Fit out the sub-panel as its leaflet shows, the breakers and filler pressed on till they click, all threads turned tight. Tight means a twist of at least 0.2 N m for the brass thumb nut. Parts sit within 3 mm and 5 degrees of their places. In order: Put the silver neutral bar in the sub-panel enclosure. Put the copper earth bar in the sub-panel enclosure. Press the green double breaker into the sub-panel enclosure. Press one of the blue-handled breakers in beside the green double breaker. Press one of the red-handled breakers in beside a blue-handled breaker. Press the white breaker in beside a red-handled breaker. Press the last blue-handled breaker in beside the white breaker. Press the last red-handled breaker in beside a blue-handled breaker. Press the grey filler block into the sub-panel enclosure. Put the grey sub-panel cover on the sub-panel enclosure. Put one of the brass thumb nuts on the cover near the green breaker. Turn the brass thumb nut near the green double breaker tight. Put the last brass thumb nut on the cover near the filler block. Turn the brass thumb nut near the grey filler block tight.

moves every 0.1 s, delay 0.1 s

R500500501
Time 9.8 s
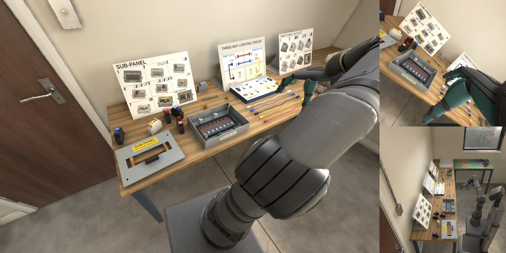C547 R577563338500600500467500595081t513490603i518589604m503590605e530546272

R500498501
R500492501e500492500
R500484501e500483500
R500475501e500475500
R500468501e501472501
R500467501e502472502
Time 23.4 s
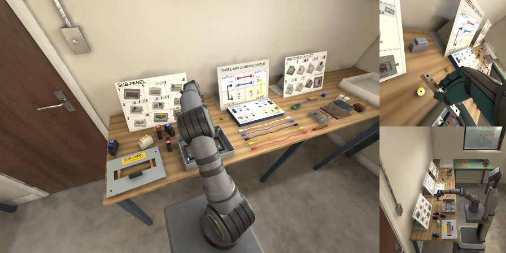C547 R515638404485598490580518557007t514531604i518550606m504549605e505568315

R498500477499554503500
R498500477499554503500
R498500477500554503500
R497500476500554503500
R497500476501554503500
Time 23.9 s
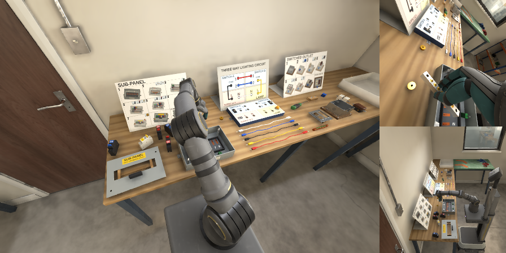C547 R513638394478597506595523478007t514531604i518550606m504549605e501572317

R497500477501554503500
R497500477501553502500
R496501475501549502500
R496503473501542501500
R496513474497528499500
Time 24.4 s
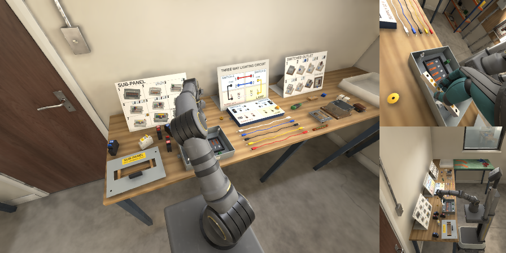C547 R512638385485596522554527420007t514531604i518550606m504549605e500572317

R497524477492515496500
R497533485488506495500
R498533493487502494500
R500524499490501496500
R500513500
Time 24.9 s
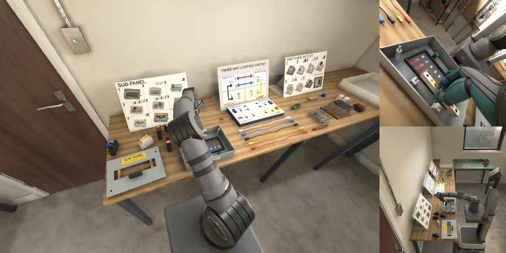C547 R511648377495599513539514409007t514531604i518550606m504549605e498576318

hold
hold
hold
R501500501500499500500
R502501501498499499500
R503502502497498498500
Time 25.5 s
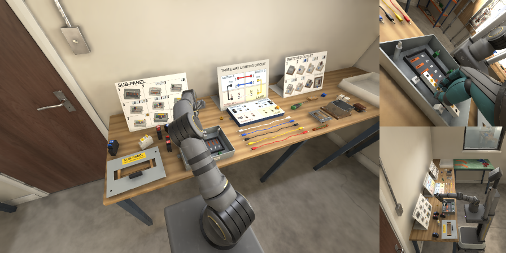C547 R511651377496599510539510409007t514531604i518550606m504549605e498579321

R503502503495498497500
R504503504494498497500
R504504505493498496500
R504504505494498496500
R503505504495498497500
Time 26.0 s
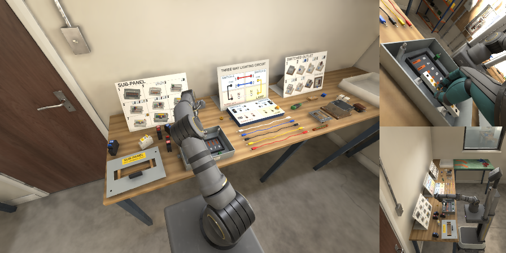C547 R512652378500600502542502409007t514531604i518550606m504549605e498584324

R502505502
R501506501
R501506500
R501507500
R501507500502500501500
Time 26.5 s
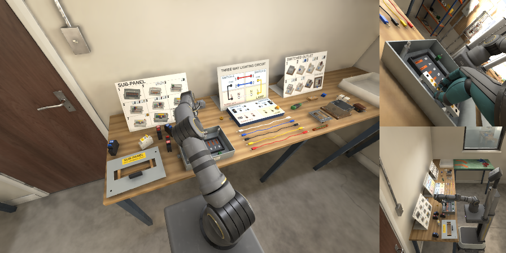C547 R513655379502600498543498410007t514531604i518550606m504549605e499589327

R501507500503500502500
R501506499504500502500
R500507500504500502500
R500499501500500500500t501514495
R500499501499500500500
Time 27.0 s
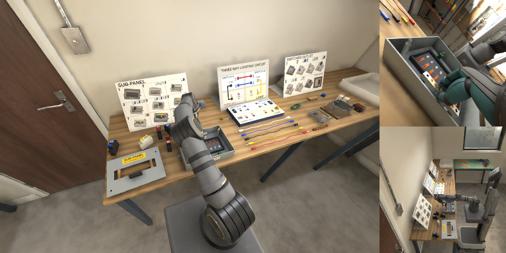C547 R513657379500600503543503410006t514531604i518550606m504549605e498587326

Rt500514494
hold
hold
hold
R500500500502500501500t501511496i499490497m500495498
